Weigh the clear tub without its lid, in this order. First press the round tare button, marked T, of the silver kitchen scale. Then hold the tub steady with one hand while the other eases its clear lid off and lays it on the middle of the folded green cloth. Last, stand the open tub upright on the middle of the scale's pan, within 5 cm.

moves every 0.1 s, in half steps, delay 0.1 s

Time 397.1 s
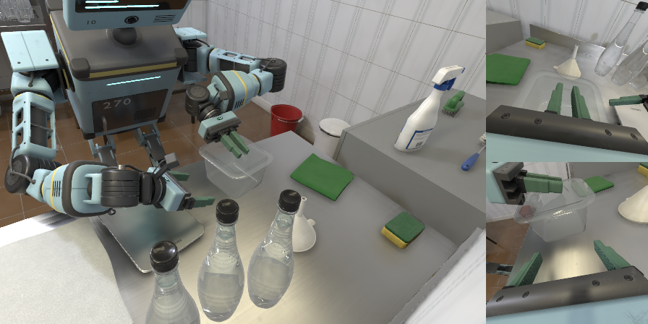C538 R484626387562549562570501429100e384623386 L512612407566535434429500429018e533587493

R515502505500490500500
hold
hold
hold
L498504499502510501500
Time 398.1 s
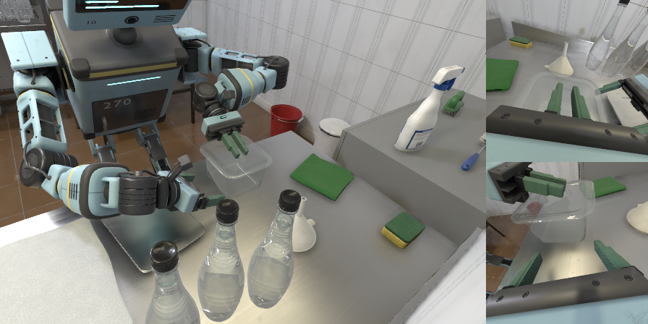C538 R488626388556548567577500436100e391619387 L511612406552536422417500444018e537587502

L490500497502536501500
L491500498501536498500e513494553
L491502498501536498500e511492552
L490504499501536498500
L493504499502530501500
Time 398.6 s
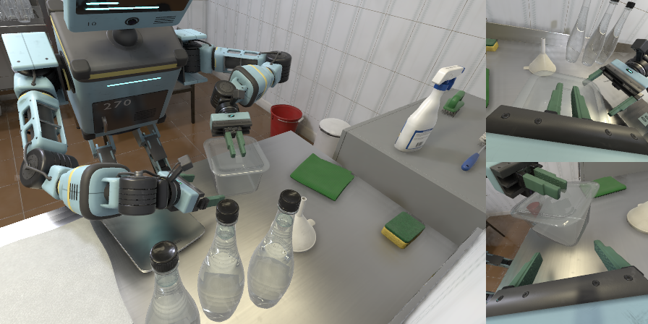C538 R488626389556548567577500436100e392620387 L509612405523536410403500475018e541587517

L496504502502520501500
L497504500502510501500
hold
hold
R513512516501500498496
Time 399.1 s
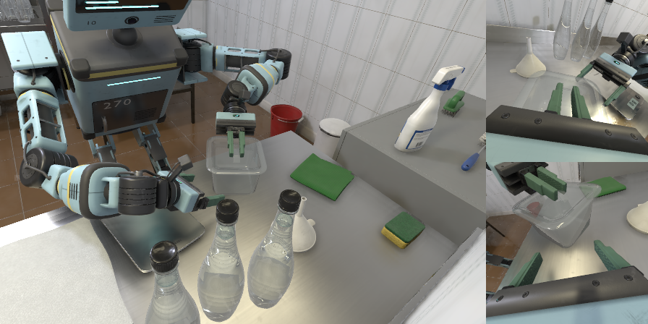C538 R488626388556548567577500436100e392619387 L508611405509535407400500491017e541586522

R524524534504498495492
R529530540504498495500
R529526537504500495493
R524520531504500498500
R517510523503498500492
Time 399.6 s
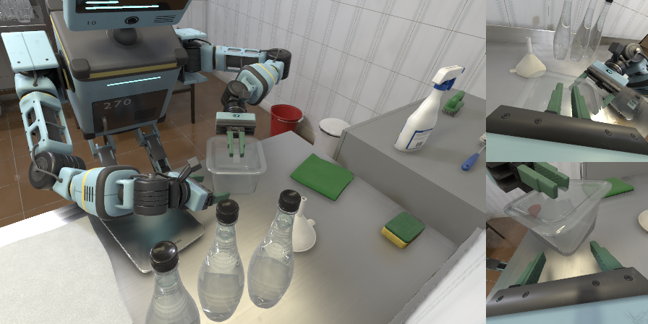C538 R493632396557545569577500437085e394624391 L508611405508535407400500491017e541586522

R514504517
R513500516
R508500509 L498502499498500499500
R503500508 L500498497496502499500
R502500510 L498494496490502499500
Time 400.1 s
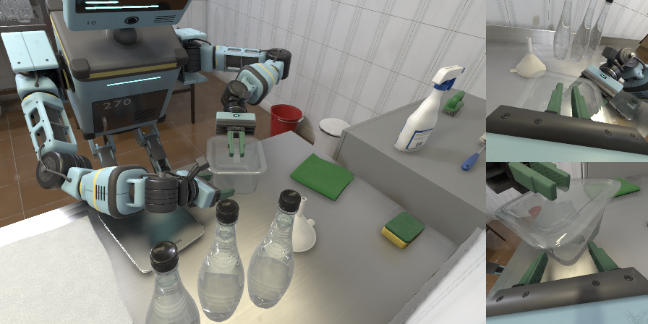C538 R497633400557544570577500437078e396624393 L508611406509535407400500491017e541586523

R501500511 L497488495486500498500
R501500511 L495484493483500499500
L497480492479502500500e499544502
R501502511500498500500 L495476490476502501500e497576503
L497472492474500499500e492606503
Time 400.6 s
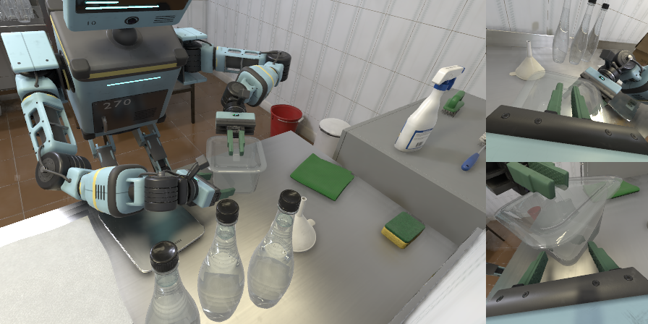C538 R497633400557544569577500436078e396625393 L508610406508530405400500492018e542590524

L495470493473500501500e483620501
L503478497476498501500e476616503
L507492504e482570506
Le493524502
hold
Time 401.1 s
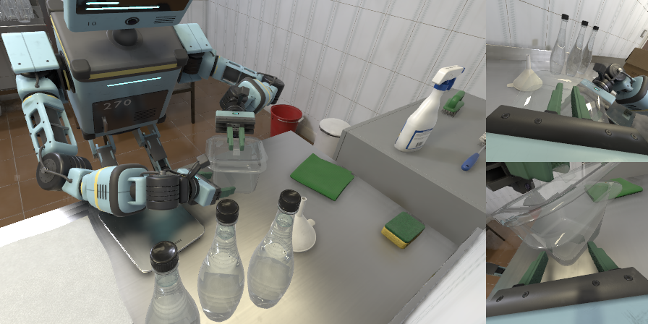C538 R497633402557544570577500437077e396626393 L508606406508515402400500492018e538614525

R500500500 L500500500
R502500501 L513492503506498500500
R502500504 L533480507514496502500
R502500507 L562478511516492503500
R502500507 L588490514512486502500
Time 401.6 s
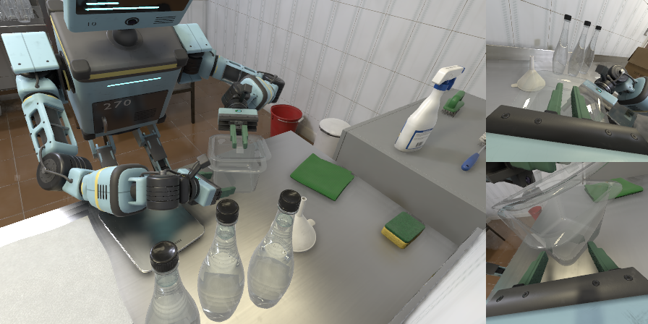C538 R497633402557544570578500437077e396626393 L511604407510520402400500490018e539611526

R502500507 L604500517509480502500e506472536
R502500507 L608504518509478502500e504476535
R502500504 L608504518507478501500e502480531
L606504517507480501500
R502500501 L605506519506480502500
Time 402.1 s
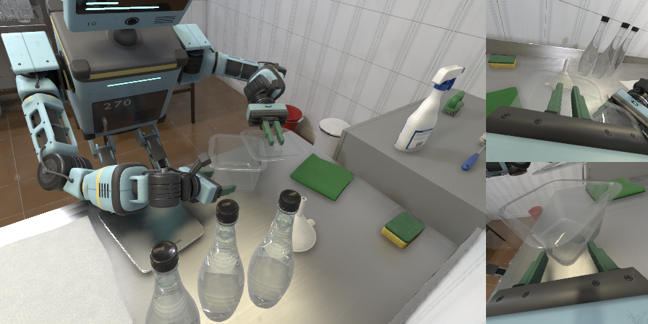C538 R497633404557544570578500437077e396626393 L537603412525528407404500474018e540603535

L607504520506478502500
L604512520507480501500
L598524518507482501500e500492506
R502500501 L582542515504486501500
L562556511502490501500
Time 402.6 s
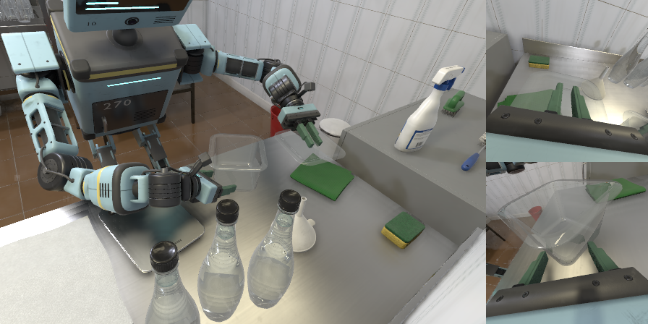C538 R498633404557544570578500437077e396626393 L565606417541535415410500457018e540601539

L543572508
L530576505
L521572503
R502500501 L514560502
L509544502
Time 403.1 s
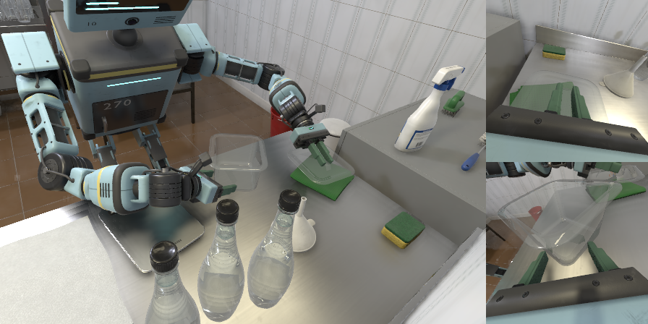C538 R498633404557544570578500437077e397626393 L577624420544535418412500453018e539607540

L504532501e498506499
L502518501
L500510500503500500500
hold
hold
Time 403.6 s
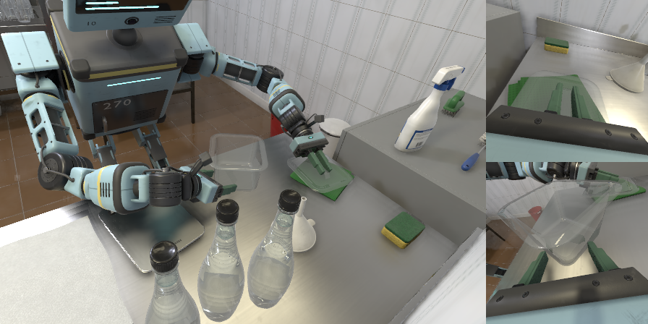C538 R498633404557544570578500437077e397626393 L578631420544535418412500453018e539609540

hold
hold
L500502500500500500528
hold
hold
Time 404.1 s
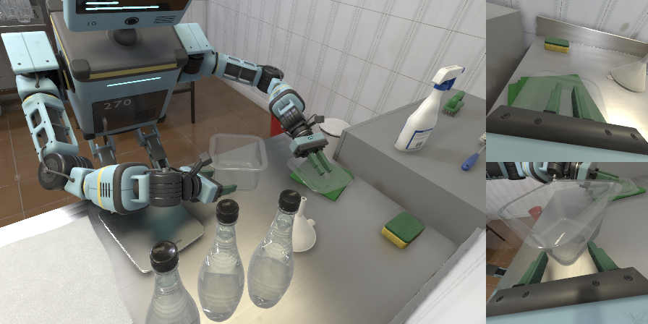C538 R498633404557544570578500437077e397626393 L578632420544536418412500453027e539609540

hold
hold
hold
R495498496500500500505 L500494500500500500509
R481488476 L498474506
R468472454500502500506 L494452513502500501514
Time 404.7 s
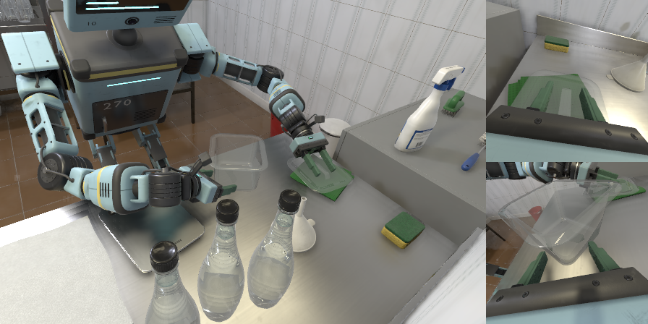C538 R497632404556544570578500437082e396626393 L578631420544536418412500453055e539609540

R464448443499512502500 L489436522506500502500
R472430447497522503500 L483434533513500506510
R487418457496530505500 L480436546521498510500
R501420472495534506496 L477440551525500514505
R513432485496536507500 L479452543522500511500
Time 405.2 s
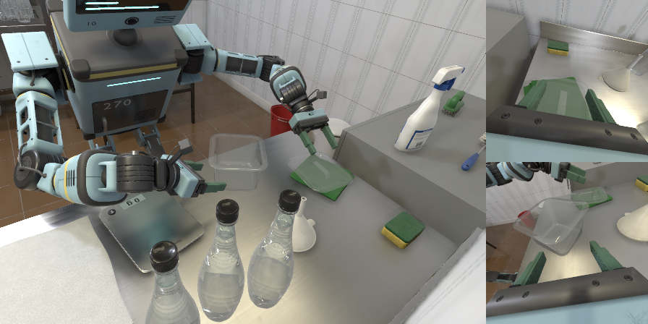C538 R491616390567547557565500424085e389620386 L574615429542548423412500452080e540600545

R524452494499536507491 L485468530516500509500
R535474506500536506500 L491484513
R541490514503536505492
R544496519505536507500
R544496519505536507493
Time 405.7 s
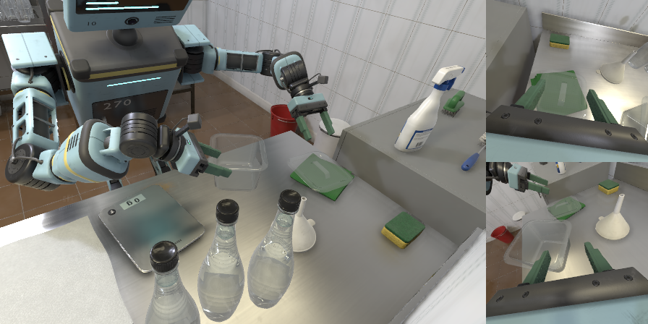C538 R499607391579552533536504407066e388615384 L570608434539557428412500453080e540595547

R544496519503536505500
R540498518503534505496
R532498514503528505500
R523496509502520504500
R512500505500510503500
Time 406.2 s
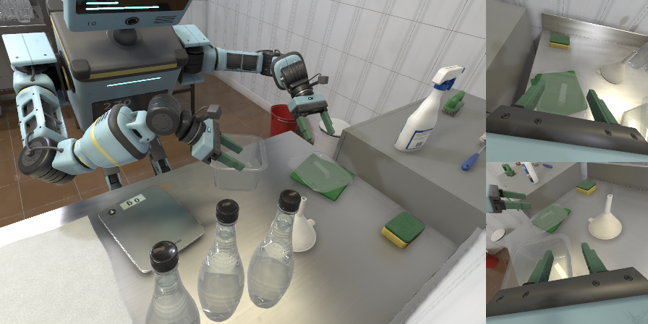C538 R509606395582556510507508401055e395611386 L571608434539557428412500453080e540595547

R503500500500504500500
hold
hold
R503520503500500500493
R505542504500500500487
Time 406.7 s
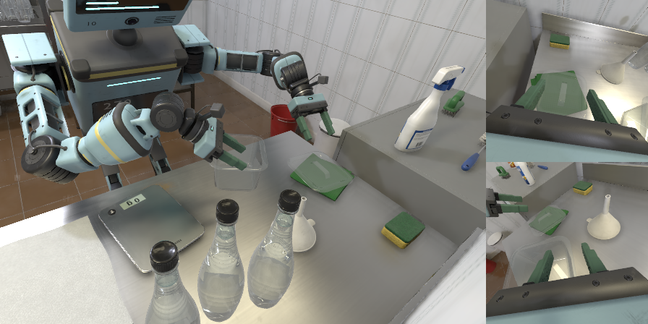C538 R510606396582557508503508400054e397610387 L571608434539557428412500453080e540595547

R507552504
R506548502500502500492
R503540503
R502528501
R500516500
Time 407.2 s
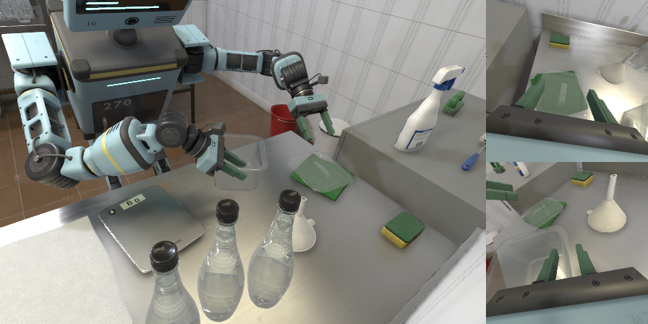C538 R512618396582557507502508400034e396617388 L571608434539557428412500453080e540595547

hold
hold
R500498500500500500466
hold
hold
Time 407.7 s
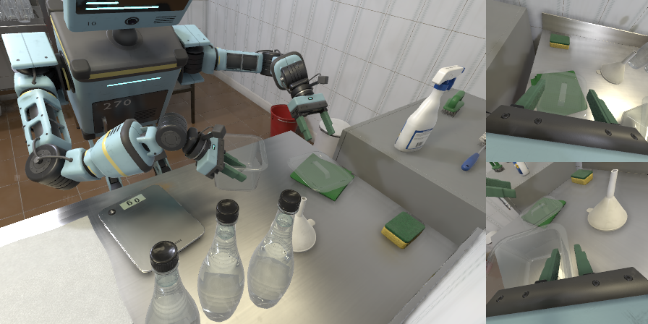C538 R512619396582557507502508400021e395618389 L571608434539557428412500453080e540595547

hold
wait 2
R500474497
R497450495
R491438492
R488446490
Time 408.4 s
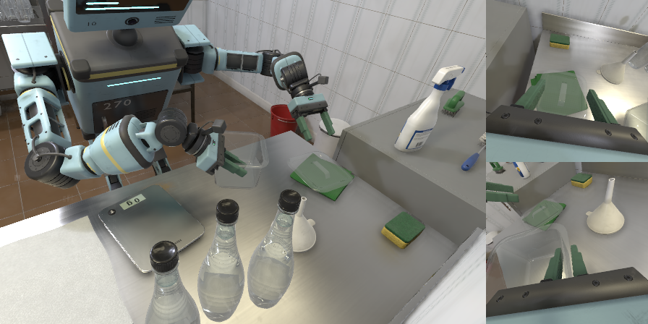C538 R511614396582557506502508400017e396615388 L571609434539557428412500453080e540595547

R492466491503500500500
hold
hold
hold
R474498481503510500500
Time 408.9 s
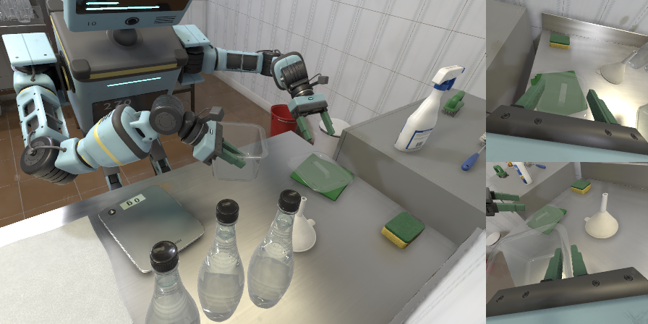C538 R510607394582557507503508400017e396611387 L571609434539557428412500453080e540595547

R448498459503520500500
R427498438503526500500e440520478 L500500500501500498500
R418498433503530500500e433518477 L500500500
R413498429500532500500
R413496429500534500500
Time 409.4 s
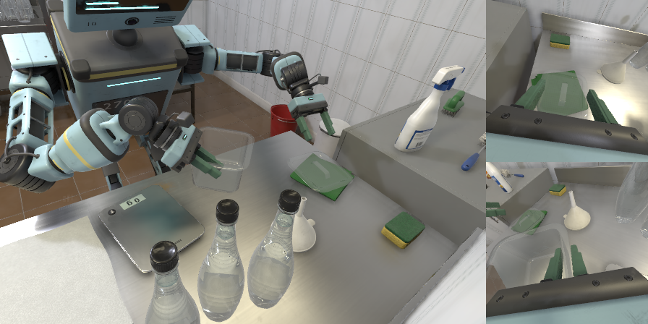C538 R494607380581557489481509402017e384614382 L571609434539557428412500453080e540595547

R413496429503534500500
R413498429503534500500
R412498428501532498500
R412498428500532500500
R412498428502534501500
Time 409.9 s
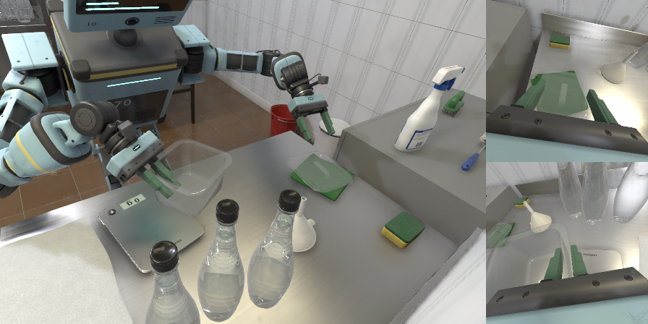C538 R470606360574557465452509413017e365616378 L571609434539557428412500453080e540595547

R414498432503534500500
R420504437501530498500
R432512447501524498500
R459528468501516498500
R486538488
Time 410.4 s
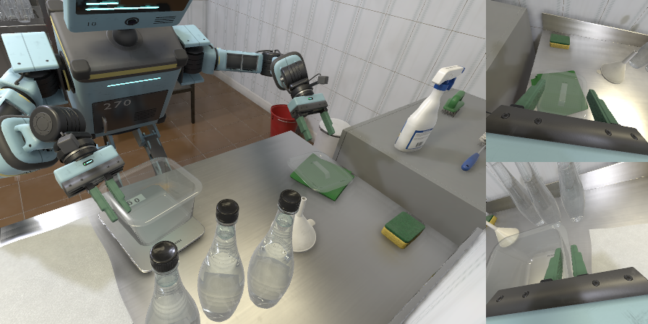C538 R449608343562557446430509429017e350616377 L571609434539557428412500453080e540595547

R500536500
R500524503
R500512503
hold
hold
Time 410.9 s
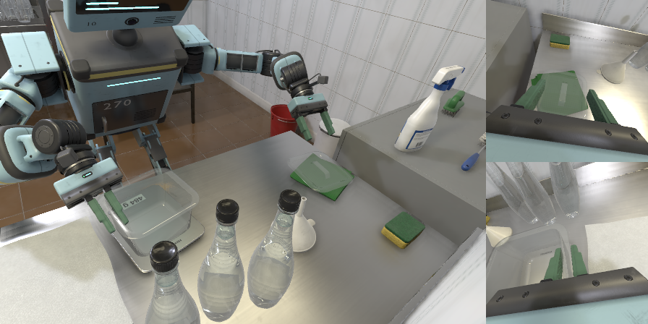C538 R448615343561557445429509430017e347620379 L571608434539557428412500453080e540595547

R500508500500498500529 L500500500
hold
R500506500500500500500
hold
R502496501500500500505
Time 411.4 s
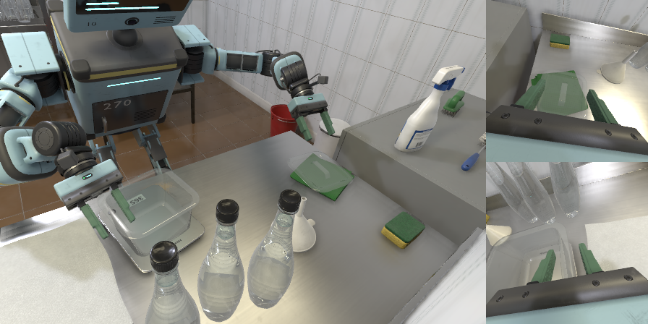C538 R448615343561557445429509430046e346620379 L571609434539557428412500453080e540595547

R497474503
R492446503500500500509
R479430506499500502500
R464428506497498503513
R442434500495494506500
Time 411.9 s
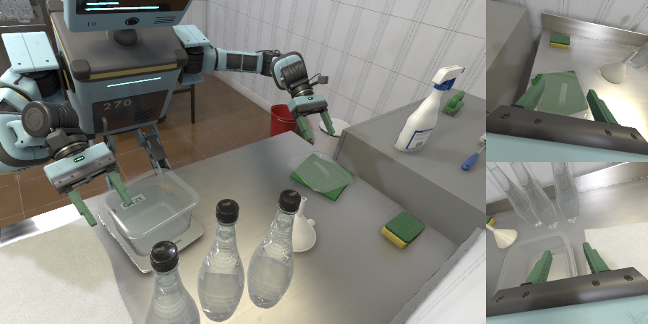C538 R445604344561557445430508429067e347616377 L571608434539557428412500453080e540595547

R426440497494492508507
R430452499494494508500e442464503
R448466500495496506500
R473482498
R493494499499498502500
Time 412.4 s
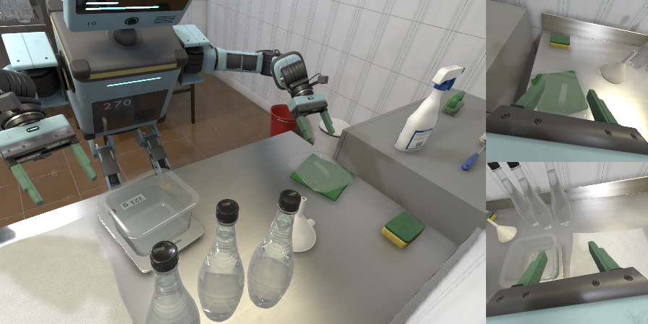C538 R430591344561557445433500426080e335607377 L571608434539557428412500453080e540595547

hold
hold
hold
hold
hold
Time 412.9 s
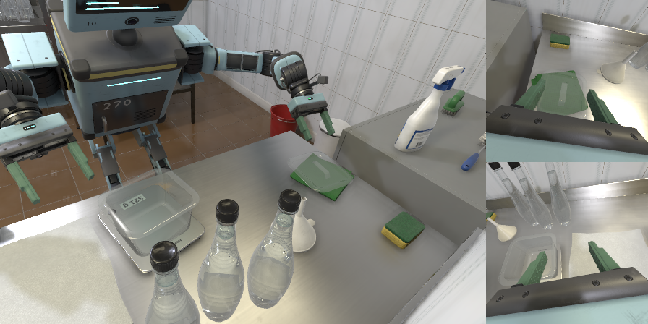C538 R429590344561557445434500425080e334606377 L571608434539557428412500453080e540595547

hold
hold
hold
hold
hold
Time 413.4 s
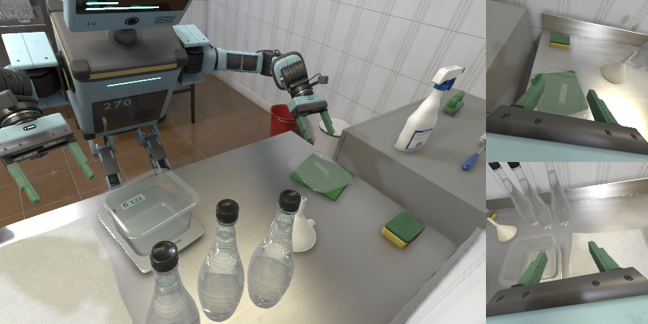C538 R429590343561557445434500425080e334606377 L571608434539557428412500453080e540595547

done
